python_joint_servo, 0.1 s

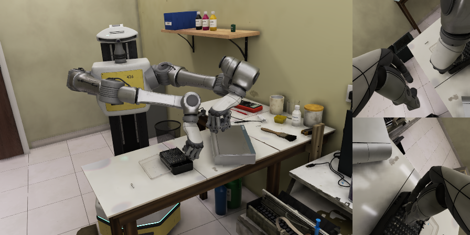R joints 101 -4 -87 61 76 -84 63, 620 232 49, -19 -38 -90, 92 26 -30, 0, tips 18 39 122, 20 58 124, 7 48 70, -11 46 62. L joints 68 56 -29 72 101 -94 -44, 722 339 193, 0 0 -100, -26 97 0, 4, tips 17 -36 122, 19 -66 124, 7 -46 80, -11 -43 71. Torso joints 523. Base. Camera 1689 17 649, -92 15 -36, 19 98 -6
right.servo_j([1.756, -0.077, -1.523, 1.064, 1.327, -1.458, 1.103])
right.gripper.move(0.000)
right.move_thumb(0.018, 0.039, 0.122)
right.move_index(0.020, 0.058, 0.124)
right.move_middle(0.007, 0.048, 0.070)
right.move_ring(-0.011, 0.046, 0.062)
left.servo_j([1.181, 0.975, -0.505, 1.259, 1.756, -1.647, -0.772])
left.gripper.move(0.004)
left.move_thumb(0.017, -0.036, 0.122)
left.move_index(0.019, -0.066, 0.124)
left.move_middle(0.007, -0.046, 0.080)
left.move_ring(-0.011, -0.043, 0.071)
torso.move(0.523)
base.move(0.000, 0.000, 0.000)

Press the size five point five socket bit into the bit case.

right.servo_j([1.758, -0.033, -1.557, 1.193, 1.238, -1.437, 1.235])
right.move_thumb(0.016, 0.044, 0.120)
right.move_index(0.020, 0.054, 0.122)
left.servo_j([1.181, 0.975, -0.505, 1.260, 1.756, -1.647, -0.770])
left.move_thumb(0.017, -0.036, 0.123)
left.move_index(0.019, -0.065, 0.124)
left.move_middle(0.007, -0.046, 0.079)
